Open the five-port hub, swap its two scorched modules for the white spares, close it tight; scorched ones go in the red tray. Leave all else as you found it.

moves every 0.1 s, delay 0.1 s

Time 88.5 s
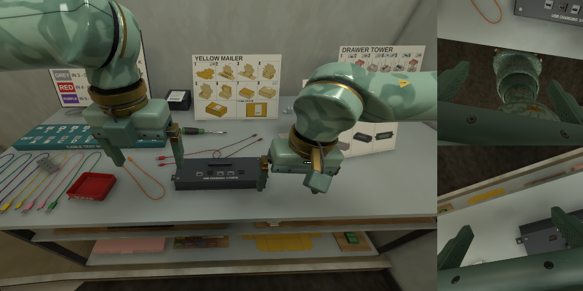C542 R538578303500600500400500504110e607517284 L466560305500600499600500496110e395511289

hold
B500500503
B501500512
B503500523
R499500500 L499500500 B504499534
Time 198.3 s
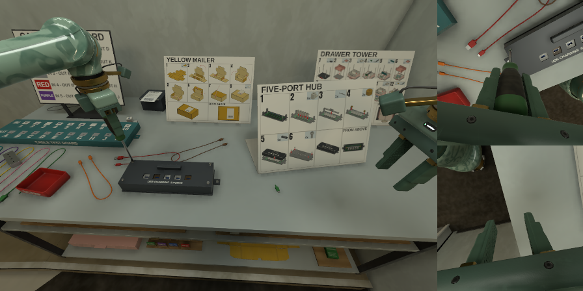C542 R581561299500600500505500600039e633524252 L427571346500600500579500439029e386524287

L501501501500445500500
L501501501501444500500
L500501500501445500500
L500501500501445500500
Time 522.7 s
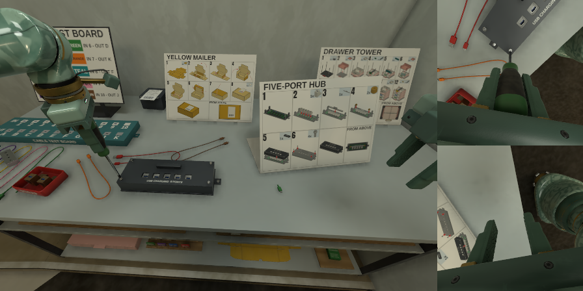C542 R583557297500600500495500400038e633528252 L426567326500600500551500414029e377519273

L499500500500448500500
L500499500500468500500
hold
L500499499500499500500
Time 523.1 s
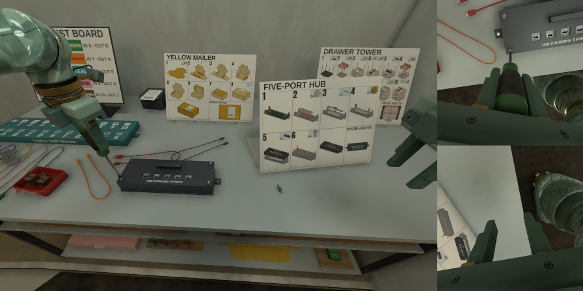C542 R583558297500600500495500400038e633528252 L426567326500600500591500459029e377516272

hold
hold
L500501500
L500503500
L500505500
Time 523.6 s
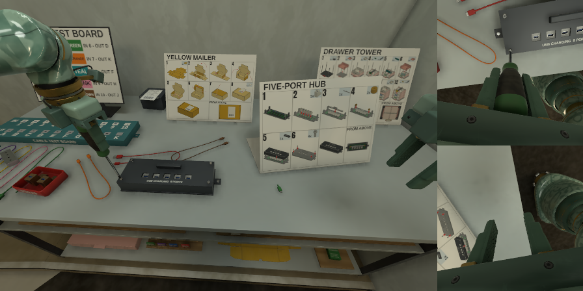C542 R583558297500600500495500400038e633528252 L426567326500600500591500459029e377516272

L500506499500504500500
L500504499500523500500
L500504499500545500500
L500504499499555500500
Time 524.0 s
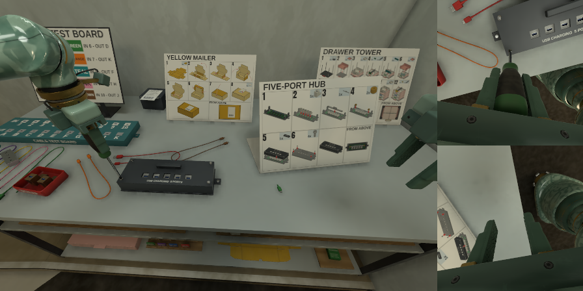C542 R583558297500600500495500400038e633528252 L426569326500600500579500438029e377517273

L500504499499556500500
L500504499500556500500
L500504499500557500500
L500504499499556500500
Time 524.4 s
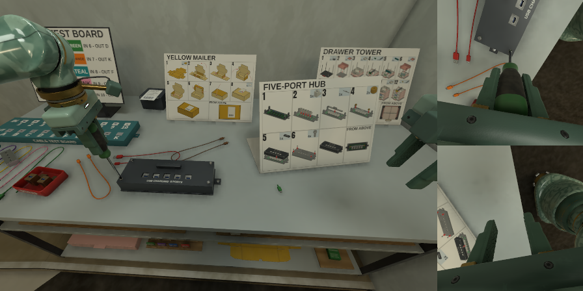C542 R583558297500600500495500400038e633528252 L427569326500600501505501400029e376522274

L500504499499556500500e499509501
L500504499499556500500e499509501
L499504498500556500500e499511501
L499504499499557500500
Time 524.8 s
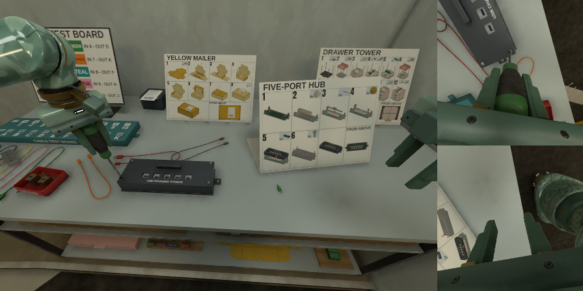C542 R583558298500600500495500400038e633528252 L427569326500600501428500430029e376526275

L499504499499557500500
L499504499499556500500
L500504499499557500500
L500504499499557500500
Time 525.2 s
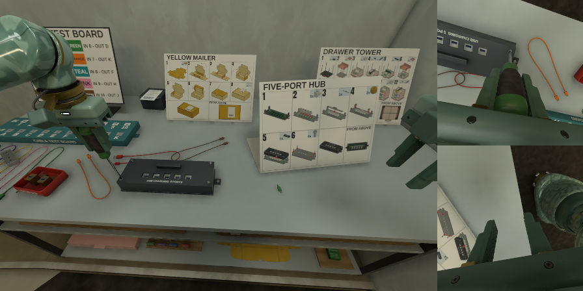C542 R583558297500600500495500400038e633528252 L426569326500600500400500509029e376531276

L499504499499556500500
L499504499499556500500
L500504499499556500500
L500504499499557500500
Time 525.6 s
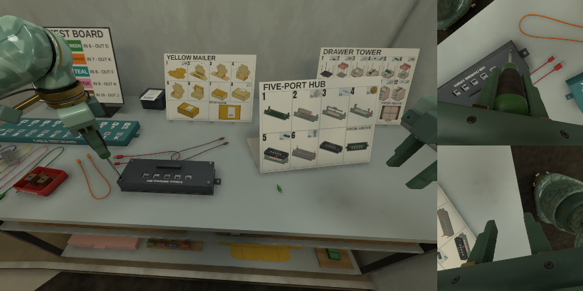C542 R583558297500600500495500400038e633528252 L426569326500600501441499581029e376536277

L500503500499557500500
L500503500499556500500
L500502500499553500500
L500498499499532500500
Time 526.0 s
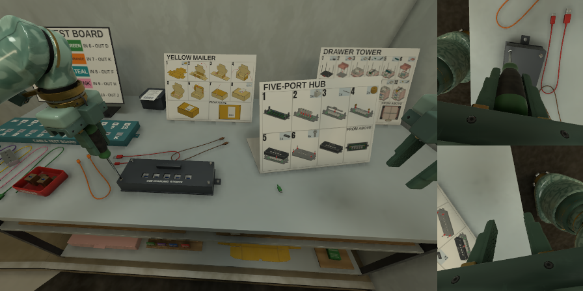C542 R583558297500600500495500400038e633528252 L426569326499600500523500597029e378541278

L500494499500507499500
L500494499500478499500
L500496499500455500500
L500498499501447500500e494480493
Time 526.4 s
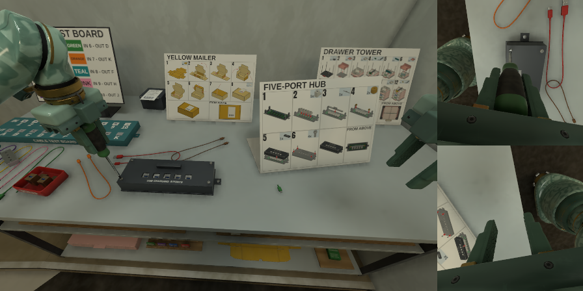C542 R583558297500600500495500400038e633528252 L426567326500600500516500599029e379543280

L500499499501445500500
L500499499501444499500
L500500500501445499500
L500500500500445500500
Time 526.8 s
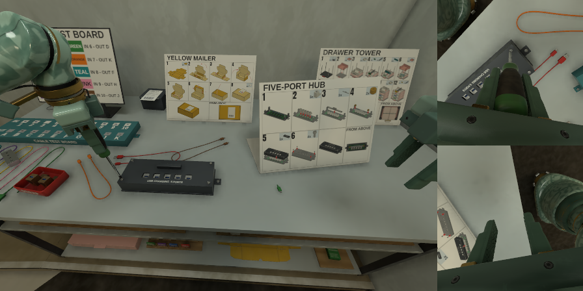C542 R583558298500600500495500400038e633529252 L427568326500600500436500577029e377536278

L500499499500444500500
L500499499501445500500
L500499499501445500500
L500499500500445500500
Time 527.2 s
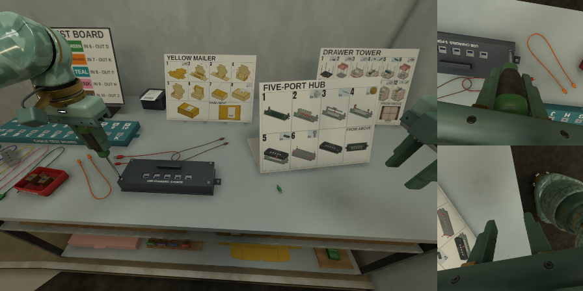C542 R583558298500600500495500400038e633529252 L427568326500600500400500503029e376531276

L501499500500445500500
L501499500501444500500
L500499500501444500500
L500499500500445499500
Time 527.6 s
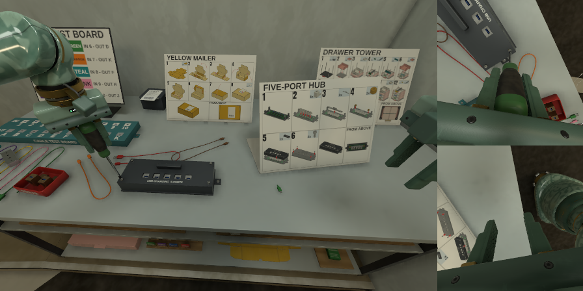C542 R583558298500600500495500400038e633529252 L427568326500600500432500426029e376526275

L500499500500445499500
L499499500500445500500
L499499500500444500500
L500499500500444500500
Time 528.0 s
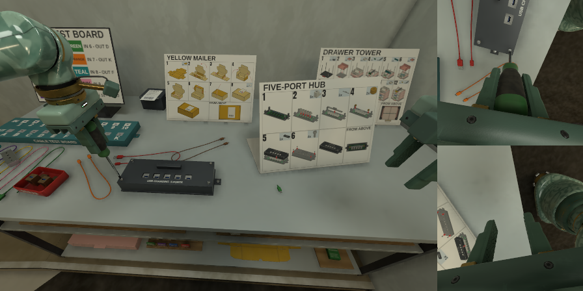C542 R583558298500600500495500400038e633529252 L426568326500600500511500401029e376522274

L500500500500444500500
L500500500500445500500
L499499500501449500500
L499499499501469500500
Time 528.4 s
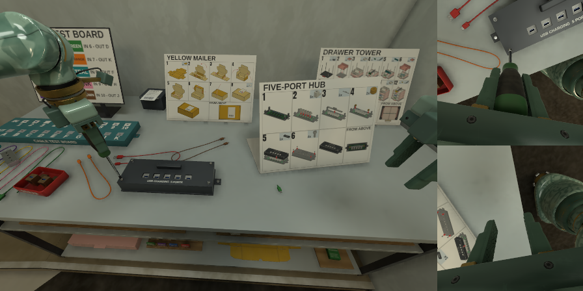C542 R583558298500600500495500400038e633529252 L426568327500600500582500443029e377518273

L500499499500489500500
hold
hold
L500501500
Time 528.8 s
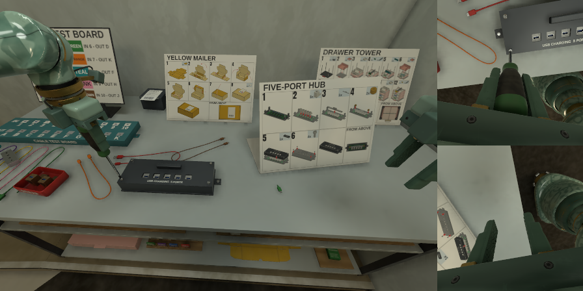C542 R583558298500600500495500400038e633529252 L426568327500600500591500459029e377516273

L500503500
L500505500
L500506499500503500500
L500504499500521500500
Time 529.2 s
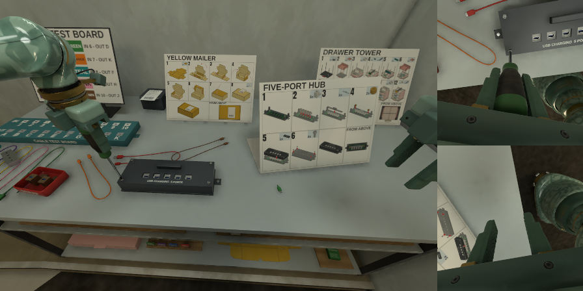C542 R583558298500600500495500400038e633529252 L426569327500600500591500458029e377517273

L500504499500541500500
L500504500499549500500
L500504499499551500500
L500504499500552500500
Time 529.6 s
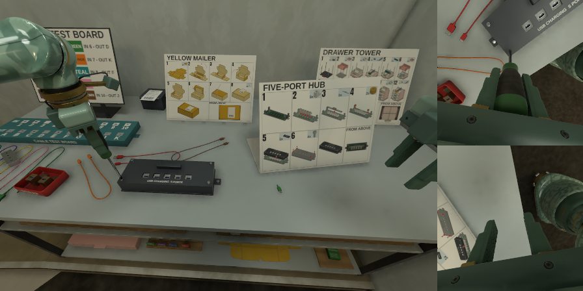C542 R583558298500600500495500400038e633529252 L426569327500600500552500414029e376520274

L500504499500552500500
L500504499500551500500
L500504499500551500500
L500504499499551500500
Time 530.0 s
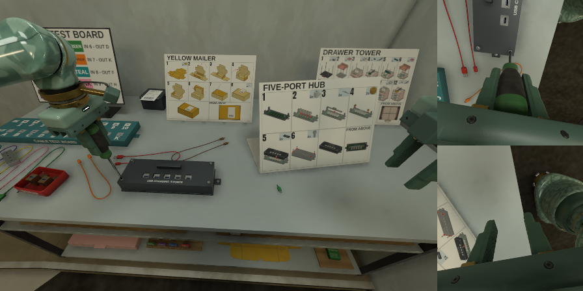C542 R583558298500600500495500400038e633529252 L427569326500600500476500403029e376525275

L500504499499548500500
L500504499500530500500
hold
hold
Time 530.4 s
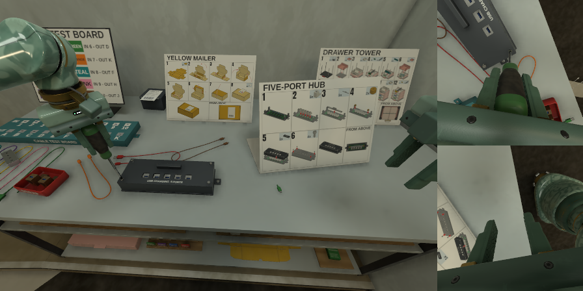C542 R583558298500600500495500400038e633529252 L427569326500600501429500430029e376528276

hold
L499504499499521500500e499501499
L499504499499542500500
L499503499499548500500
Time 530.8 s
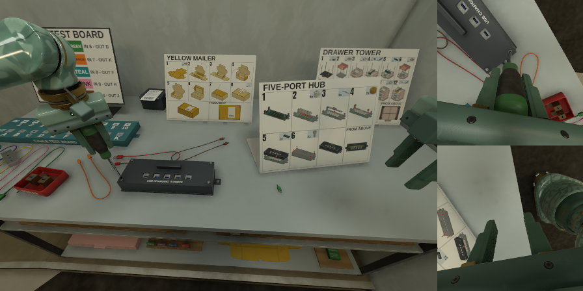C542 R583558298500600500495500400038e633529252 L427569326500600501415500447029e376528275

L499503499499549500500
L499503499499549500500
L499503499500549500500
L498503500499550500500
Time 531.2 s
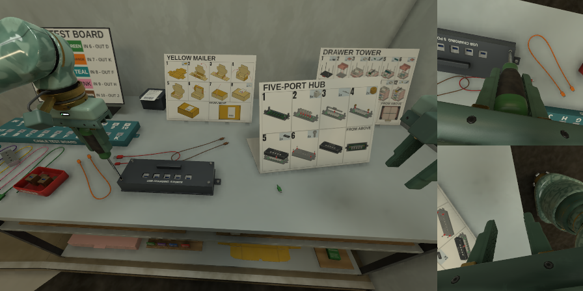C542 R583558298500600500495500400038e633529252 L426569326500600500402500517029e376531276

L498503500499547501500
L499503500500529501500
L499503499500512501500
hold
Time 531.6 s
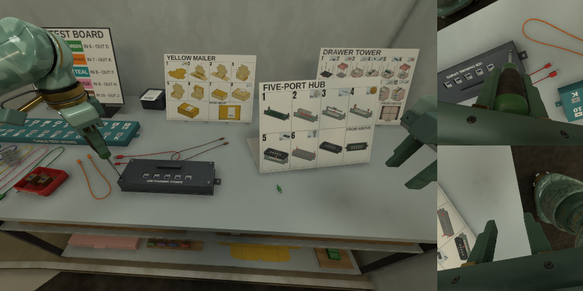C542 R583558298500600500495500400038e633529252 L426569326500600500422500563029e376535277

hold
L499503500500526501500
L499503500500546501500
L499503500500534501500
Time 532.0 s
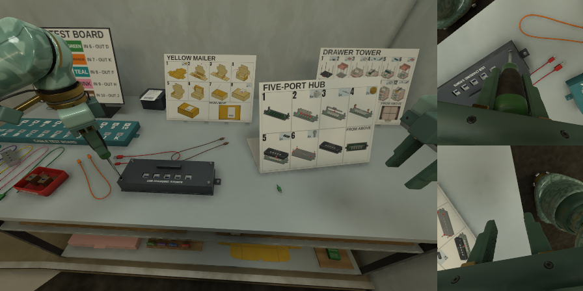C542 R583558298500600500495500400038e633529252 L426569326500600500440500580029e376536277

hold
hold
hold
L499488500
